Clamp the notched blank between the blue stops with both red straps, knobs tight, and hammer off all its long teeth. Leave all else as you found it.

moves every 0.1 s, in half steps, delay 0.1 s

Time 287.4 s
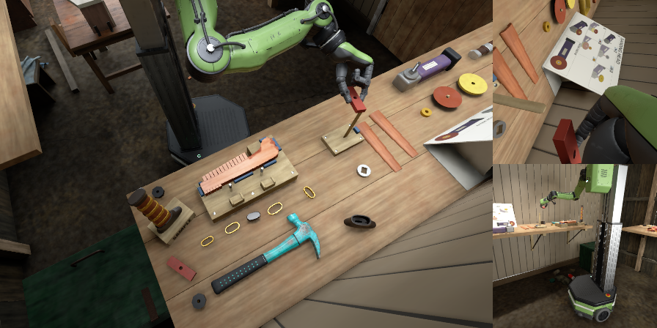C565 R567646365509557419599506516010t514530624i515566625m507545563r490543556e474611365

B434502477
B440502478
B447502482
R505500504 B455501485
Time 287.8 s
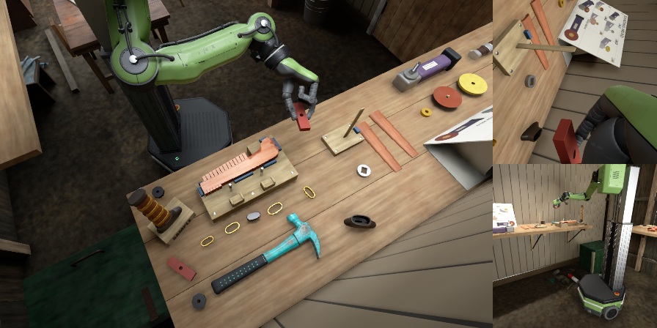C565 R531646352504558418599506509010t514530624i515566625m507545563r490543556e439611358

B464501490
B475501492
B486501496
hold
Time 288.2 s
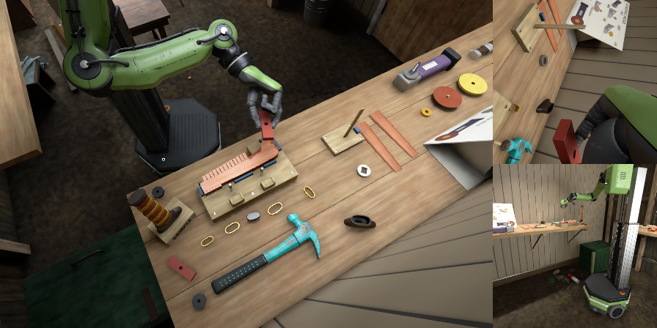C565 R509646345501557418600506505010t514530624i515566625m507545563r490543556e418611355

hold
hold
hold
hold
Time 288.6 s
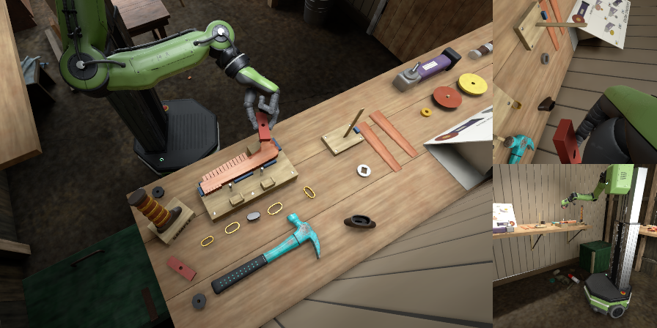C565 R510646346501557418600506505010t514530624i515566625m507545563r490543556e418611355

R498498501
hold
hold
R508520490502492499500 B500500500
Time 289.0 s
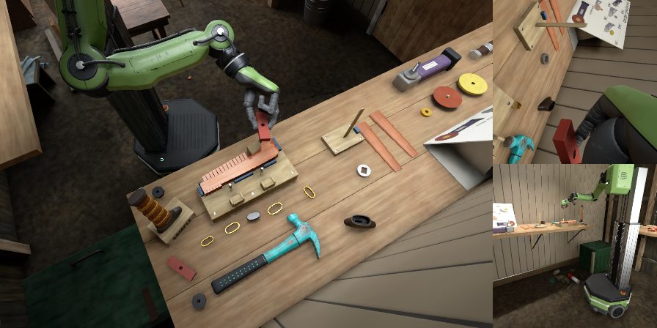C565 R510646346501557418600506505010t514530624i515566625m507545563r490543556e418611355

R514544477503482498500
R513570464506472499500
R510584459511466498500
R499588456513462499500
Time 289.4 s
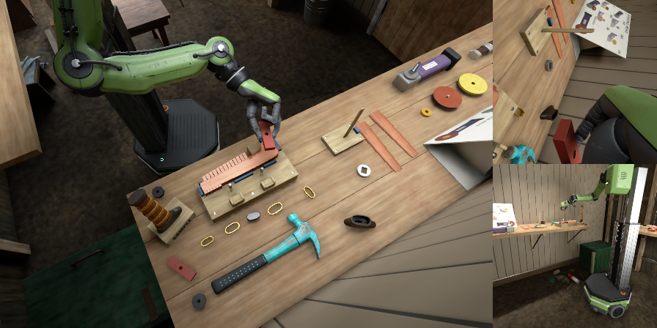C565 R513657340513560421598505520010t514530624i515566625m507545563r490543556e414608353

R487582459514462501500
R478564467513470502500
R478544478512478500500
R487522489507488500500
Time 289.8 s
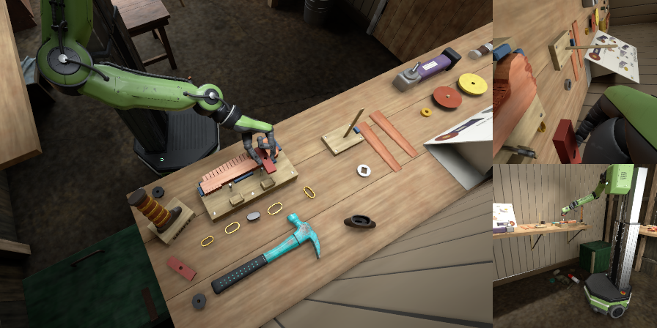C565 R511673333530567432591502542010t514530624i515566625m507545563r490543556e411604352

R495506499
hold
hold
hold
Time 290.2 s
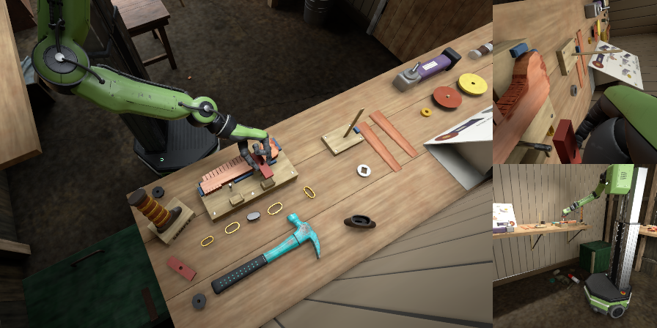C565 R510675332532568435589501546010t514530624i515566625m507545563r490543556e410603351

hold
R500498500
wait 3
R501514502501502497500
R500530504502504496500
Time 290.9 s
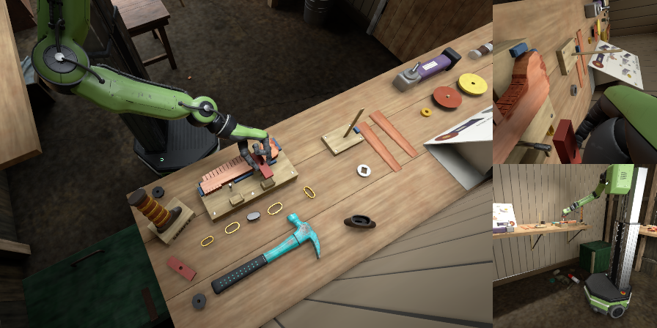C565 R510675332532568434589501545010t514530624i515566625m507545563r490543556e410605352

R500532504
R502522503501500497500t502516495
R501510502
hold
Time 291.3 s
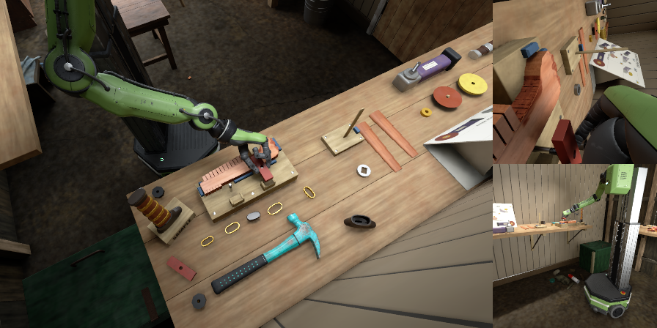C565 R510681332533568435590499544010t514530624i515566625m507545563r490543556e409612356

hold
R499512503502502499500
R499526503
R499528503501502497500
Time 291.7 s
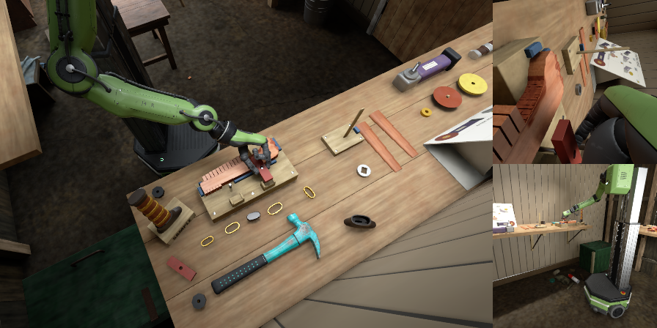C565 R510683332533568435590498543010t514530624i515566625m507545563r490543556e409613356

R501522502
R499512503
hold
hold
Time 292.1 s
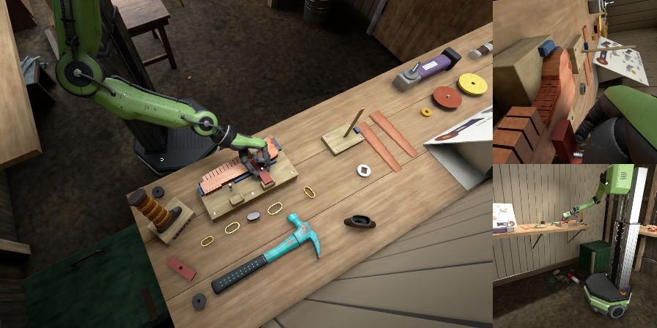C565 R510687332533568435590497543010t514530624i515566625m507545563r490543556e409619360

Rt502512497i502488497
Rt501504499i501496499
Rt500499500i500501500
Rt500498500i500502500
Rt500497500i500503500
Rt500496500i500504500
R500500500t501491500i500506500m500499505r500498504
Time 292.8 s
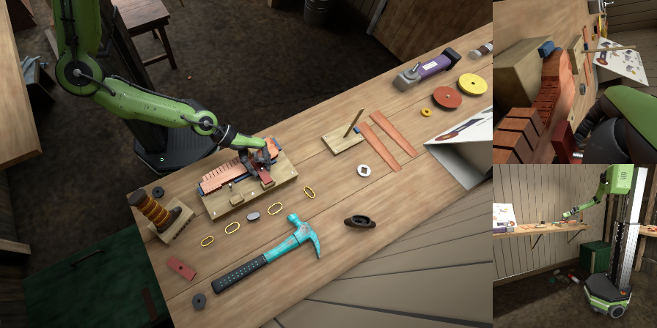C565 R510686332533568435590497543015t513527624i515569625m507545563r490543556e409619360

Rm500499506r500497506
Rm500500507r500498506
Ri500501500m500500506r500500506
R500496500m500500505
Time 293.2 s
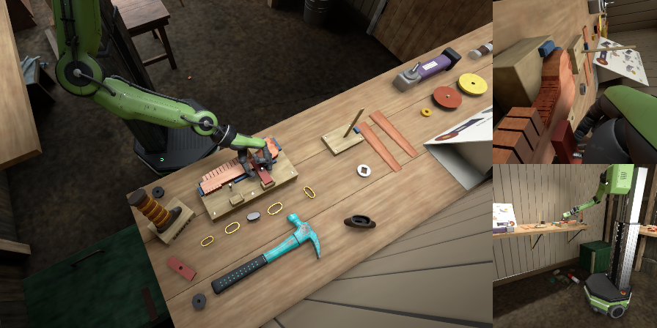C565 R510687332533568435590497543025t514519624i515575625m507544571r490540563e409619360

R499476498501500502500r500500503
R499452498t501498500i500502500
R499430503502500503500m500500501
R503422517501498506500
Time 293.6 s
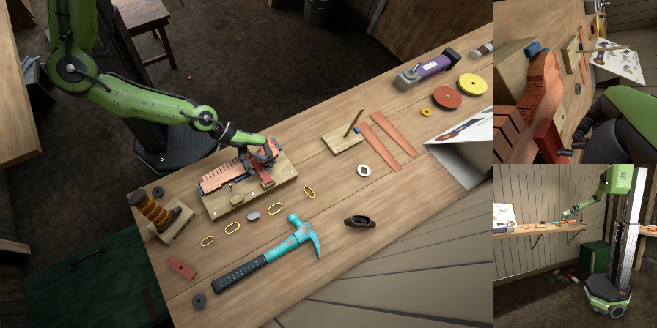C565 R510680332532569435590498543027t515518624i515576625m507544573r490540566e409613357

R512444563497492502500
R520476607490486499500
R524486626488484496500
R526480622487484494500
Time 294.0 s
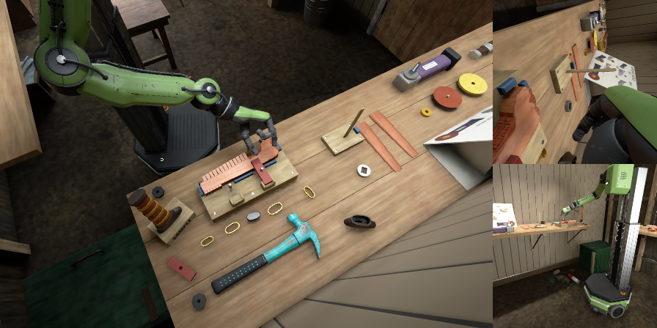C565 R514670351537566435587501550028t515517624i515577625m507544574r490540566e409610354

R525476600488486496500
R518478573491488496500
R511488538
R503496512
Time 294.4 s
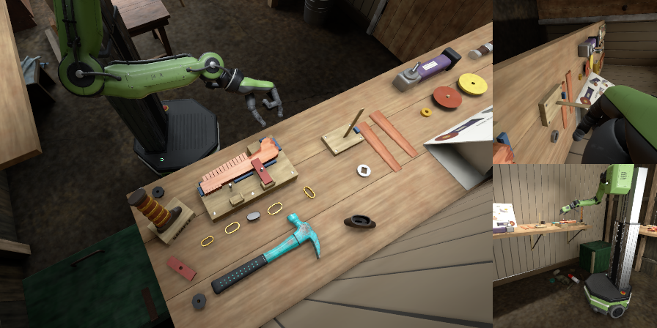C565 R518666366544560434582502557028t515517624i515577625m507544574r490540566e409622362

hold
hold
hold
hold
B500500502
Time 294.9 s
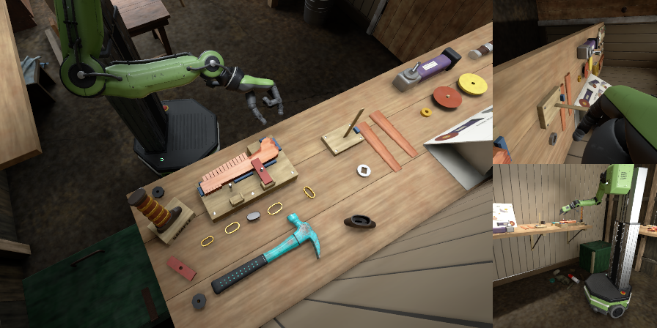C565 R518666367544561434582502557028t515517624i515577625m507544574r490540566e409622362

B500500508
B500500518
B500500529
R504500502 B500500539
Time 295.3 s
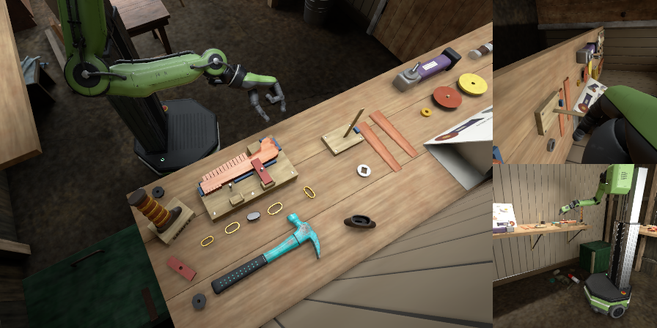C565 R521666371546561435580502559028t515517624i515577625m507544574r490540566e411622363

B500500547
R502500504500500500500 B500500555
B500500562
B500500568
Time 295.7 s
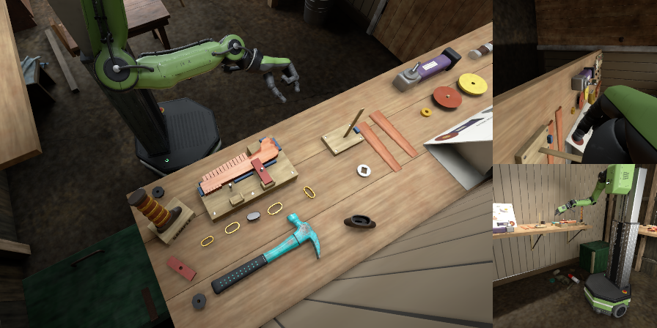C565 R536666394557560444569502572028t515517624i515577625m507544574r490540566e430622369

B500500574
B500500578
R500500502 B500500581
R498500502500498500500 B500500583
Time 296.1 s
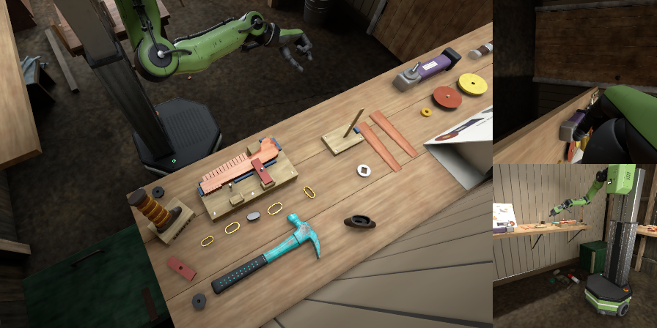C565 R550666428568560458552502586028t515517624i515577625m507544574r490540566e452622380

B500500585
B500500584
B500500583
B500500580
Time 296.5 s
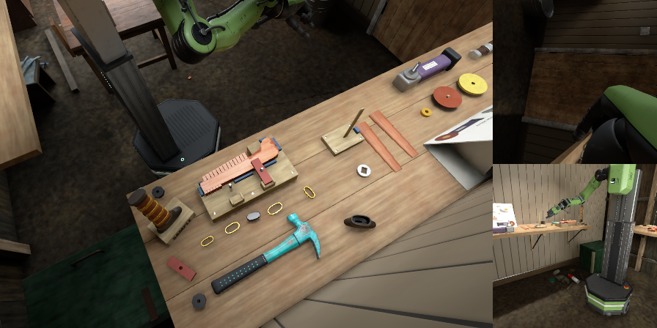C565 R555666468576560476529502596028t515517624i515577625m507544574r490540566e472622397

B500500576
B500500571
B500500565
B500500558
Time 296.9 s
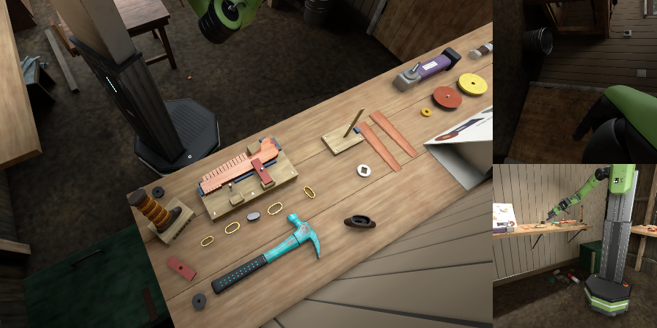C565 R552666503579560493508502600028t515517624i515577625m507544574r490540566e485622415

B500500550
R501498498 B500500542
B500500533
R501500498 B500500523
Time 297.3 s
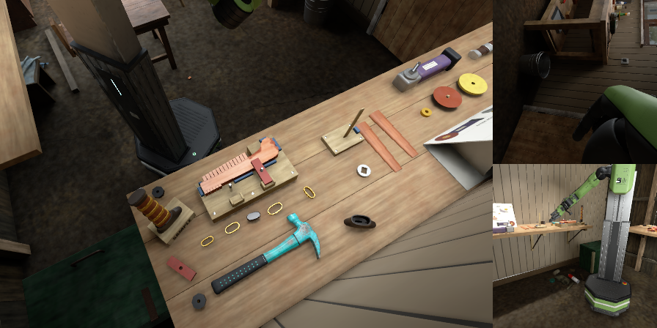C565 R546666523580560503495502600028t515517624i515577625m507544574r490540566e492622428

B500500513
R501500498500502500500 B497500503
B488500493
B474501482
